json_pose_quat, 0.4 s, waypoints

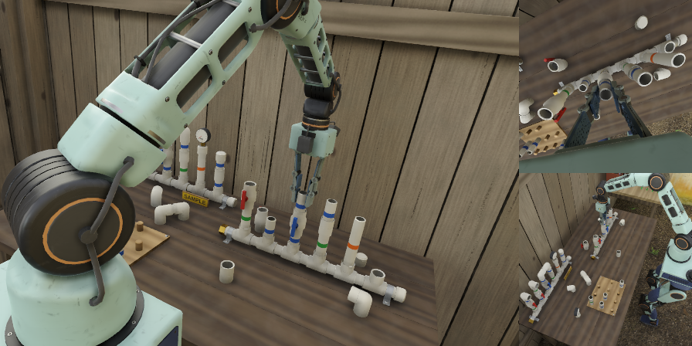R 587 -106 202, -1 -2 -100, -12 -99 2, 26. Base. Camera -177 -302 564, 85 36 -37, 43 -89 12
{"arm": {"position": [0.587, -0.106, 0.202], "rotation": [0.008, 0.998, -0.061, -0.002], "gripper": 0.026}, "base": [0.000, 0.000, 0.000]}

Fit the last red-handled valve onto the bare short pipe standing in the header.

{"arm": {"position": [0.591, -0.099, 0.245], "rotation": [0.008, 0.997, -0.080, -0.002], "gripper": 0.042}}
